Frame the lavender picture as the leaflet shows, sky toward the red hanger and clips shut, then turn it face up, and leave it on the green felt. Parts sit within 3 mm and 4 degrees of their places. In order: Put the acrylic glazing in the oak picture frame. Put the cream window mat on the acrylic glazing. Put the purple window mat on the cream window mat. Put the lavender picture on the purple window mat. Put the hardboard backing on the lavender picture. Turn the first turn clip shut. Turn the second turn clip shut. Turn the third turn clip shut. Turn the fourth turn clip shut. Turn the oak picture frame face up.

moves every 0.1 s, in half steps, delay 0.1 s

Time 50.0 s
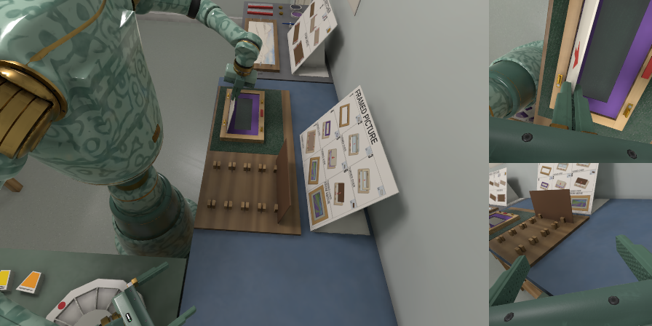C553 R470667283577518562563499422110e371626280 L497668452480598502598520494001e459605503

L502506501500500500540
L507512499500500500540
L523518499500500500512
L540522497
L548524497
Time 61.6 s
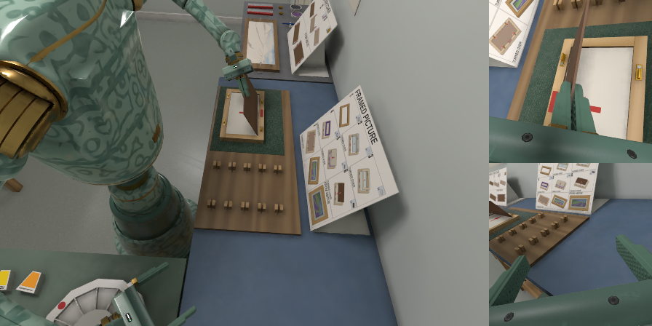C553 R470667283577518562563499422110e371626280 L510670458534567434412547503002e435593517

L502500501500502500533
L486506501
L470514501
L458524502
L452530503
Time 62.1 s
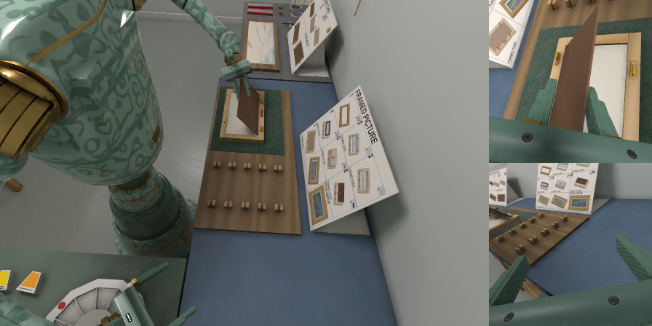C553 R470667283577518562563499422110e371626280 L505673458532567433412547505035e433593518

L455536503
L462540502
L472542501
L482538499
L491532500
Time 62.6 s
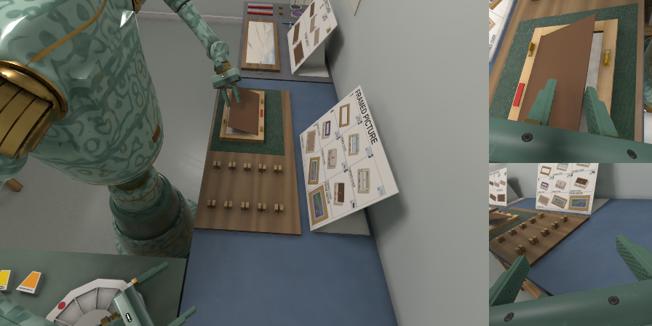C553 R470667283577518562563499422110e371626280 L497682459533567433412547505035e431595517

L497524501
L492512502
L484502500
L478500502
L481500501
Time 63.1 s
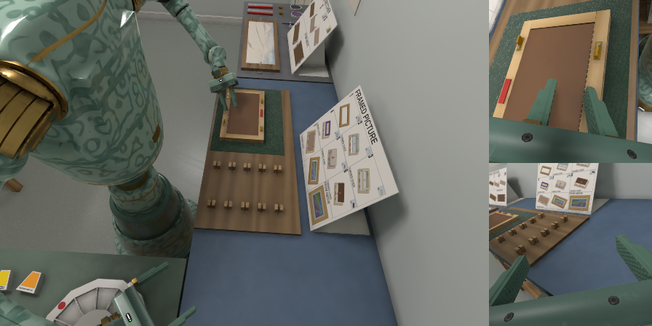C553 R470667283577518562563499422110e371626280 L494687459532567433412547505035e430599517

L487500502
hold
hold
hold
L497470501501494503489
L495446504502484508500
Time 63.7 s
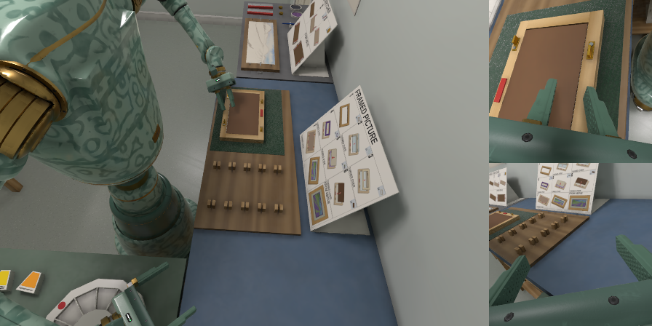C553 R470667283577518562563499422110e371626280 L492687459532567433412547505035e429597517

L503458506503470515500
L514488508503460520500
L517500510501462519500
L516500509500470516500
L510500506501474514500
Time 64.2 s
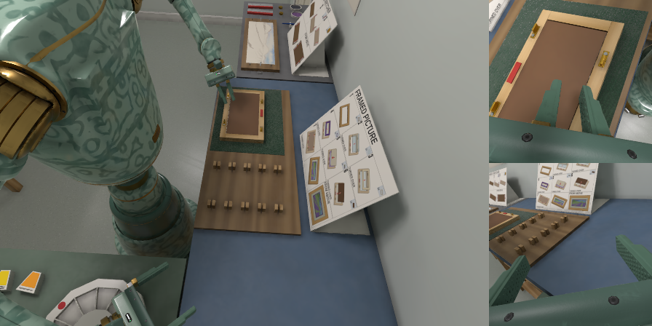C553 R470667283577518562563499422110e371626280 L493679461539573444408535482024e430587519

L509500505500474512500
L510500506500474512500e510496499
L513500510503470515500
L517500511504464518500
L516504513503458520500
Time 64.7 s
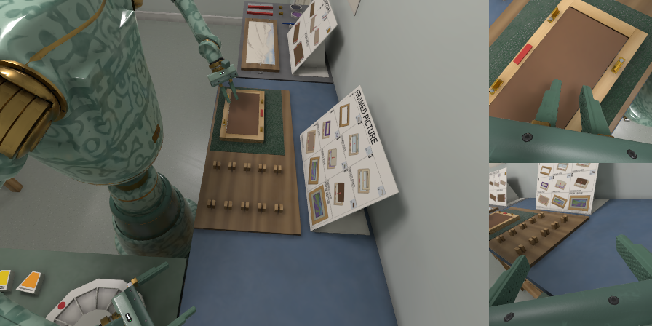C553 R470667283577518562563499422110e371625280 L497679463542579455412524460024e432586519

L518500512504452523500
L520500513504448525500
L522500514503446527500
L518502512503448527500
L518500512504448525500
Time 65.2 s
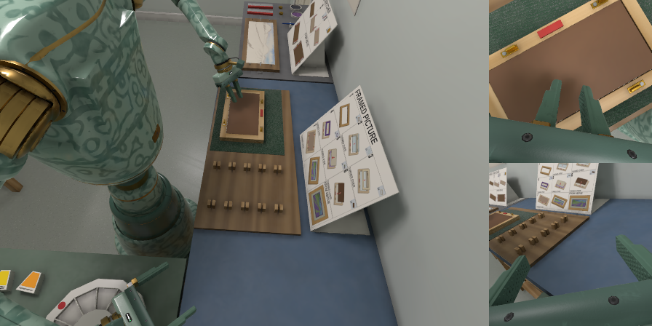C553 R470667283577518562563499422110e371626280 L502680467538590478438507422024e436592517

L516500513504446525500
L517500511503446527500
L517502511503446527500
L517502511503444524500
L521502512500438521500
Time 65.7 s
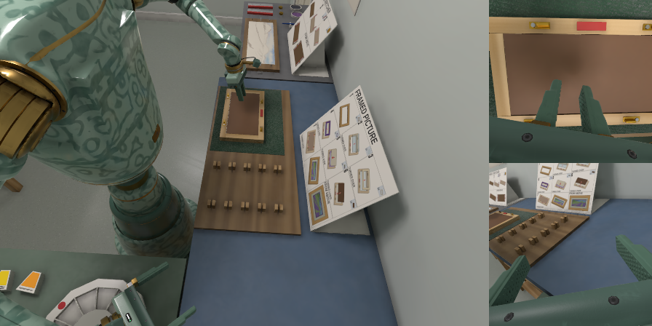C553 R470667283577518562563499422110e371626280 L506680469523597494477500403024e442598514

L528504511497430514500
L533504511495424509500
L534506512496420507500
L534506512496420507500
L535506510494420506500
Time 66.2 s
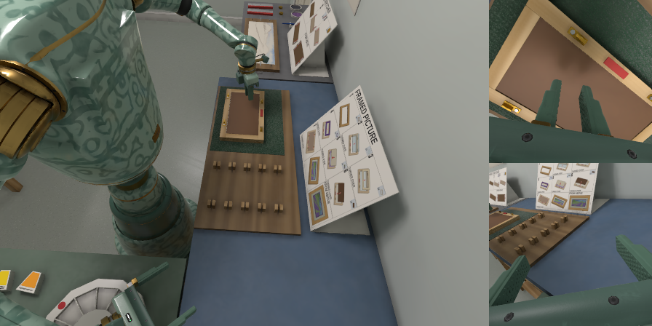C553 R470667283577518562563499422110e371626280 L514682473510599501543497410024e449606508

L535506510495420504500
L533508511495422504500
L534506512494422506500
L535506510494420506500
L530506508497432505500
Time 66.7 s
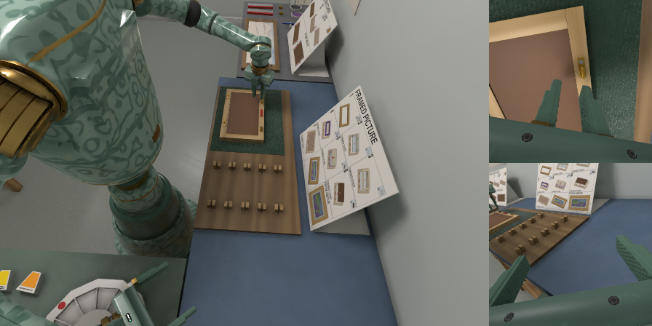C553 R470667283577518562563499422110e371626280 L523684476503600501593497463024e456612501

L514502503499464502500
L503498502500490500500
hold
L500500500
L500510500
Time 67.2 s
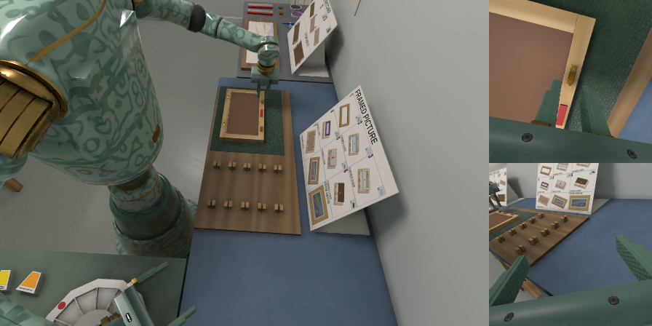C553 R470667283577518562563499422110e371626280 L527684477500600499600500495024e459614497

L501532503
L498540503503502499500
L499524502
L500508500500500500476
hold
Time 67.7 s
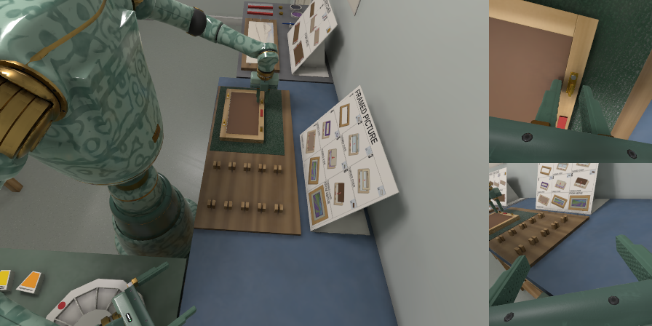C553 R470667283577518562563499422110e371626280 L527691477500600501600500493024e460617495

hold
hold
L497498501500514500500
L495498502500546500500
L492498502500572500500
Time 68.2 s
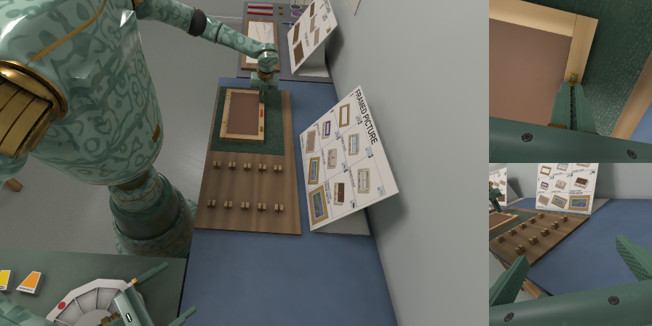C553 R470667283577518562563499422110e371626280 L527691477500600500599500490003e460617495

L490498506500582500500
L490498506500582500500
L492498507500584500500
L492498510500584500500
L492498510502582501500
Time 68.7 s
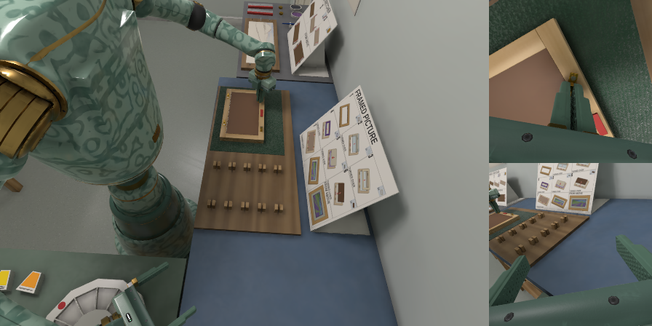C553 R470667283577518562563499422110e371626280 L525691478501600500567500426003e459613499

L494498510502582501500
L497498510500584500500
L499498511500572500500
L499498506500538500500
L499498502500510500521
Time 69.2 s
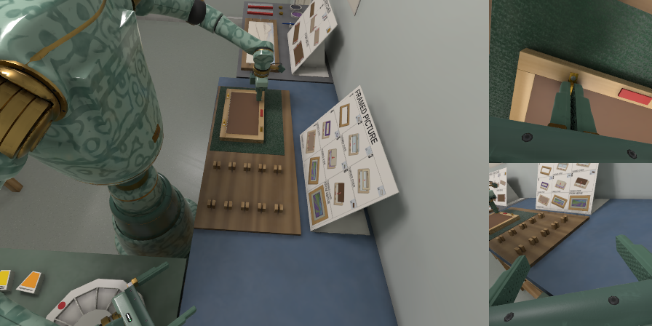C553 R470667283577518562563499422110e371626280 L524691481500600500498500400003e459609501

hold
hold
hold
L500490496500496500500
L500470484500484500500
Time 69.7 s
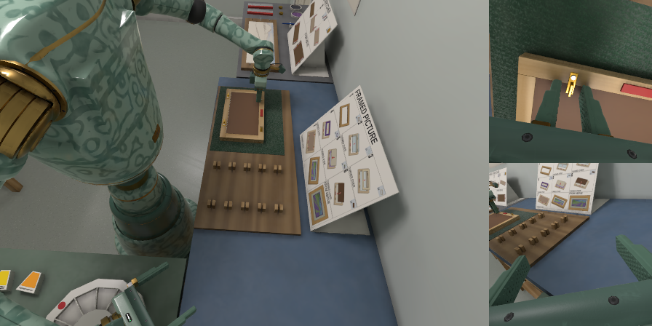C553 R470667283577518562563499422110e371626280 L524691481500600500494500400024e459609501

L501460466500466500500
L502474444500444500500
L502492426500430500500
L502500419500424500500
L502500419500422500500
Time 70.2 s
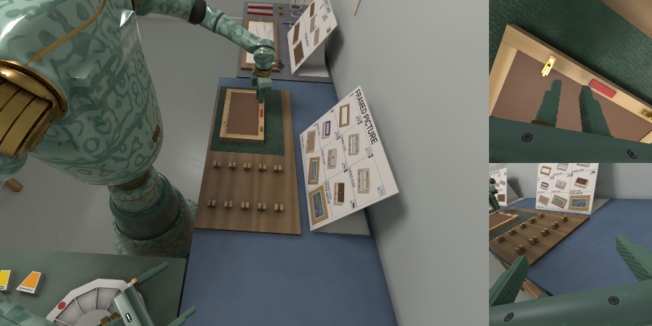C553 R470667283577518562563499422110e371626280 L524685470501600500532500405024e461609500

L501502420500422500500
L502500419500422500500e528514465
L502500419500422500500e536502465
L503500420500422500500e538496464
L501500420500420500500e536498460
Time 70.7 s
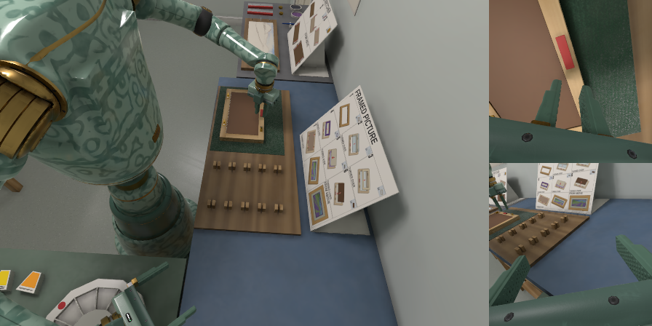C553 R470667283577518562563499422110e371626280 L525685448501600501587500450024e468614490

L501498432498434499500e530498466
L500498463498464499500e517498482
hold
hold
hold
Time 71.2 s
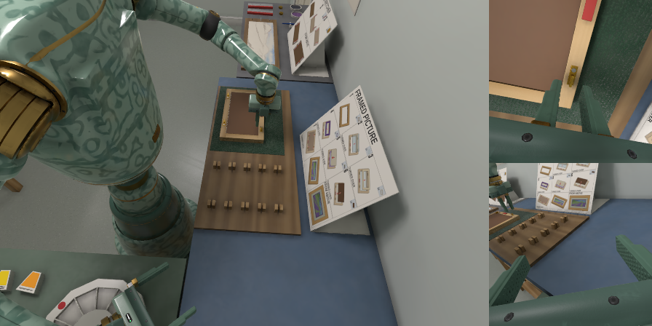C553 R470667283577518562563499422110e371626280 L525685434501600500600499494024e474614484

L501522503
L502542505499500502500
L500532504
L499510502500500500476
hold
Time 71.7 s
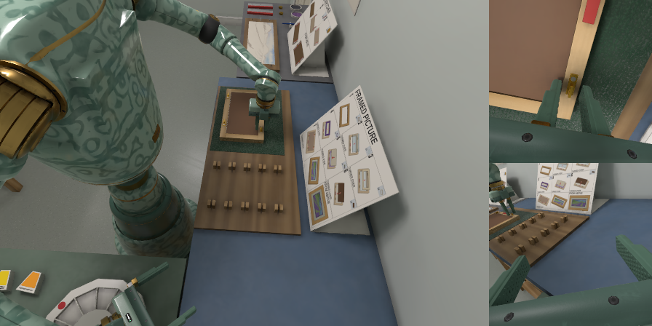C553 R470667283577518562563499422110e371626280 L525691435500600500600500494024e473616482

hold
hold
L500498500500506500500
L496498500500534500500
L492498502500566500500
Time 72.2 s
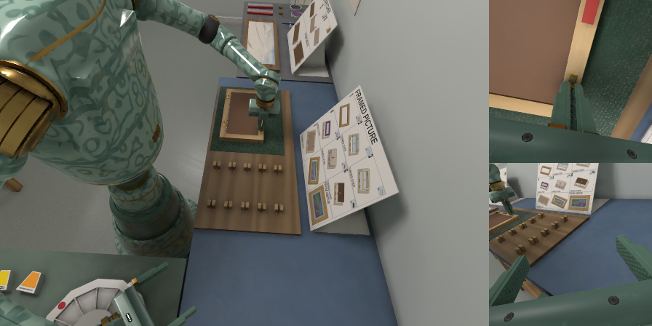C553 R470667283577518562563499422110e371625280 L525691435500600500600500492003e473616482

L491498504500582500500
L490498506500584500500
L491498509500582500500
L492498510500582500500
L494498510500584500500
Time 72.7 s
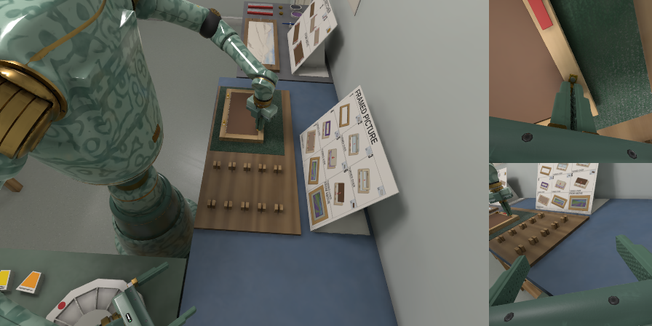C553 R470667283577518562563499422110e371625280 L523691436500600500570500429003e474612485

L494498510500584500500
L496498511500584500500
L496498511500578500500
L498498508500548500500
L499498502500516500521
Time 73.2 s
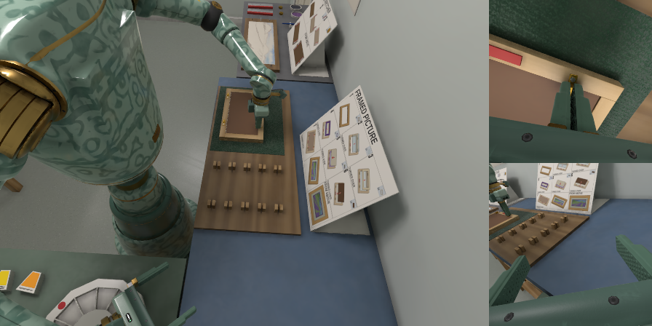C553 R470667283577518562563499422110e371625280 L522691439500600500501500400003e475607487

hold
hold
hold
L497496501500498500500
L490476501500488500500
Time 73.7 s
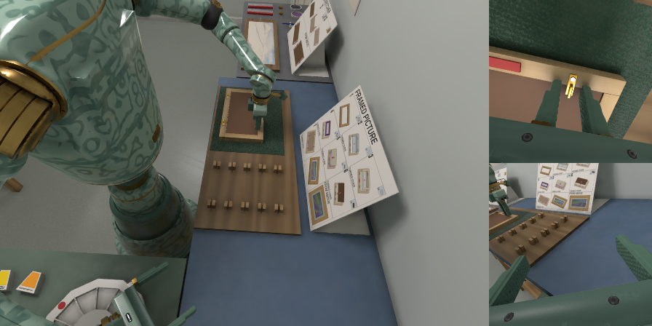C553 R470667283577518562563499422110e371625280 L521691439500600500494500400024e475607487

L480458503500474500500
L464470507500452500500
L449490510500432500500
L441500511502422501500
L441500511502422501500
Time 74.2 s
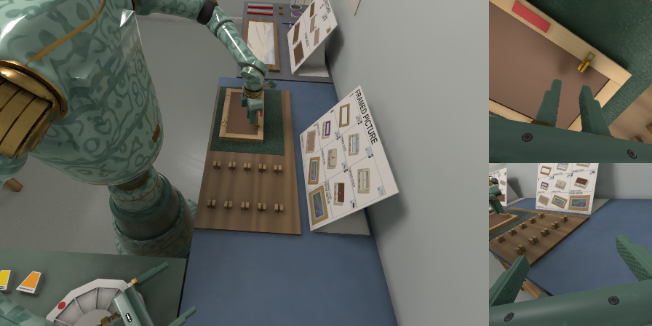C553 R470667283577518562563499422110e371625280 L512685441501600500535500406024e471605494

L441500508500422500500
L440500510500422500500
L441500511499422502500
L442500509499422502500
L442500509500422500500
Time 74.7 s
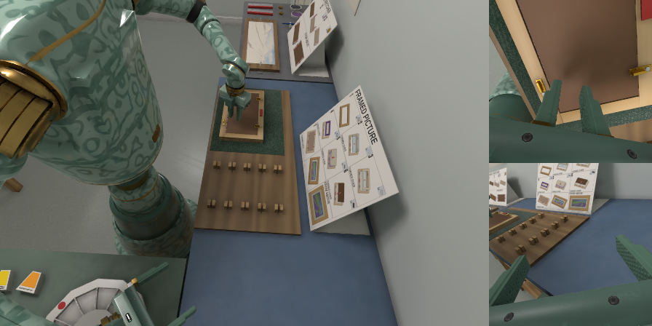C553 R470667283577518562563499422110e371625280 L497685444500600500588500453024e460608501

L444500510500428500500
L465500506500456500500
L487500502500484500500
hold
hold
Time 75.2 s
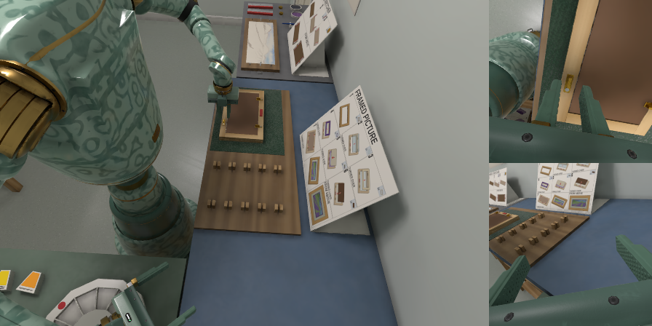C553 R470667283577518562563499422110e371625280 L487685445501600500600499494024e452609505

L497524501501500503500
L496544503
L496532503
L499510502500500500476
hold
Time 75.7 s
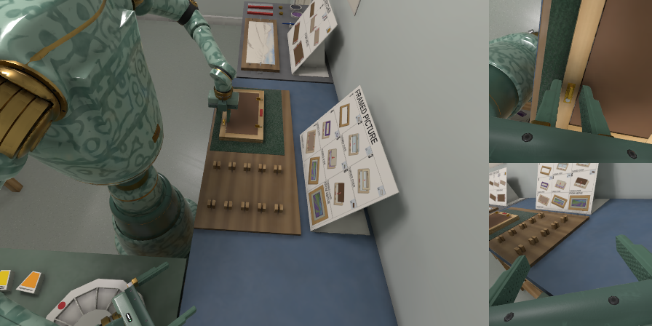C553 R470667283577518562563499422110e371625280 L487691445499600500600501494024e451612504

hold
hold
L501498498500506500500
L504498497500534500500
L506498497500566500500e519484499
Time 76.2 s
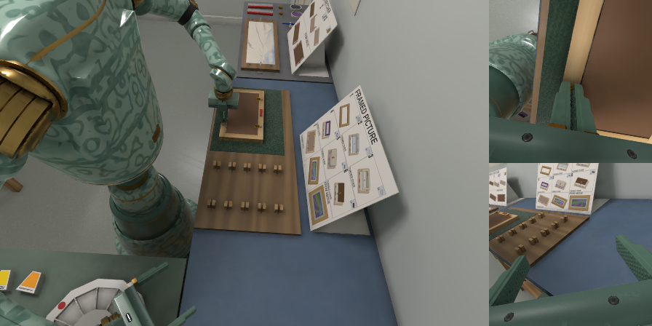C553 R470667283577518562563499422110e371625280 L487691445499600500599501489003e451612504

L509498496498582499500
L510498494498584499500
L508498493500582500500
L507498492500584500500
L506498490499584502500
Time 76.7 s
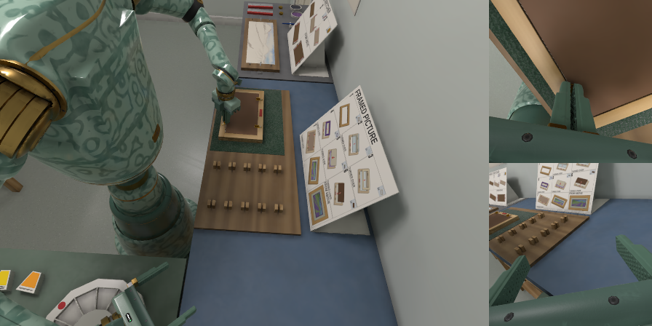C553 R470667283577518562563499422110e371625280 L490691444500600500565500424003e457609503

L506498490499584502500
L503498490500582500500
L500498491498576499500
L501498494500548500500
L501498498500518500521
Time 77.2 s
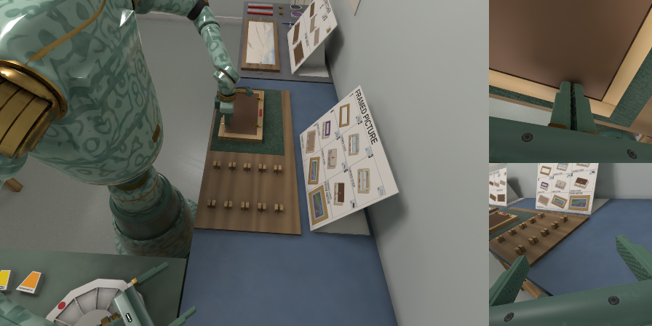C553 R470667283577518562563499422110e371625280 L491691441500600500497500400003e461606501

hold
hold
hold
L499496502500498500500
L499478511500488500500
L499460527500474500500
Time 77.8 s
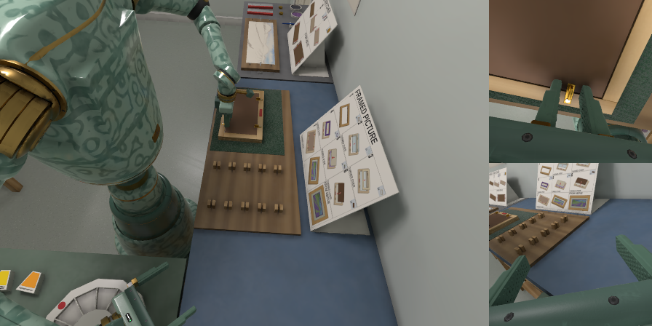C553 R470667283577518562563499422110e371625280 L491691442500600500494500400024e462606501

L499468552500450500500e468468537
L497488571500432500500e458472538
L498498579500424500500e453474536
L498500581500422500500
L498500581500422500500
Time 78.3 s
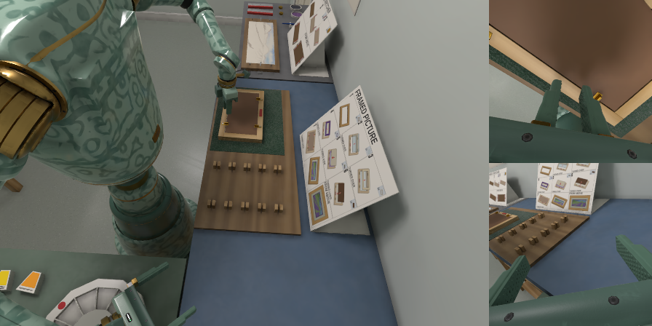C553 R470667283577518562563499422110e371626280 L490685456500600500542500409024e453599510

L497500580502422501500
L497498580502424501500
L497500580500424500500
L497500580500422500500
L498498574501428498500
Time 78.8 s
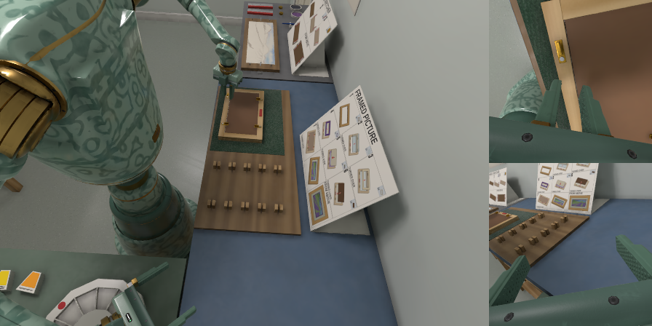C553 R470667283577518562563499422110e371625280 L490685478499600500592500460024e442592516

L499498547501456498500
hold
hold
hold
hold
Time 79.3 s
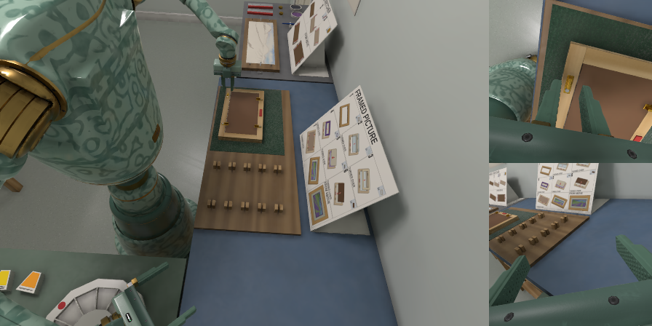C553 R470667283577518562563499422110e371625280 L490685488500600500600500494024e438588518

L497524501
L496544500500502500500
L496534500
L500510500500502500476
hold
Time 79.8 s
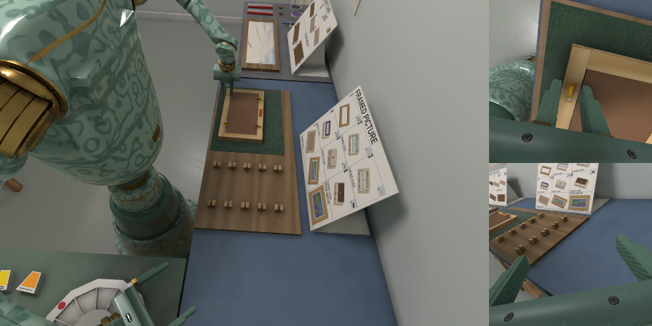C553 R470667283577518562563499422110e371625280 L489691488500600500600500493024e439592517

hold
hold
L500498500500506500500
L505498498500534500500
L508498498500566500500
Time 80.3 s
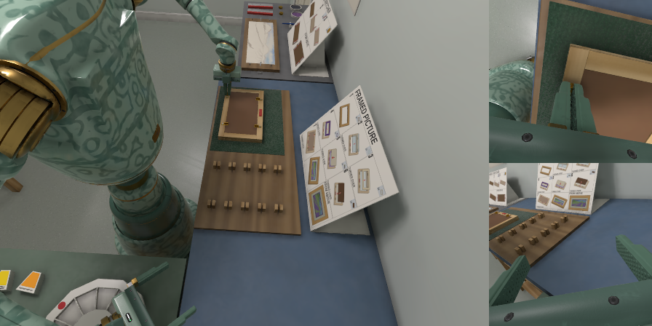C553 R470667283577518562563499422110e371625280 L489691488500600500600500490003e439592517

L509498496500582500500
L510498494500582500500
L508498493500584500500
L507498492500584500500
L505498491500582500500e513496498
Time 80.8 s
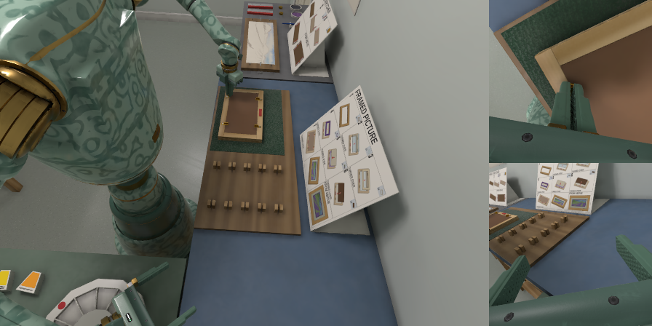C553 R470667283577518562563499422110e371625280 L492691487499600500569500428003e442593516

L506498490500582500500
L504498489498584499500
L501498489498578499500
L499498493500548500500
L499498497500516500521
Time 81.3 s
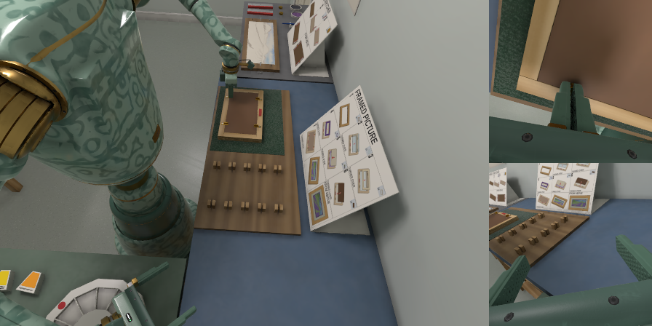C553 R470667283577518562563499422110e371626280 L493691484500600500500500400003e444592515

hold
hold
hold
L503496499500500500540
L514478492500500500540
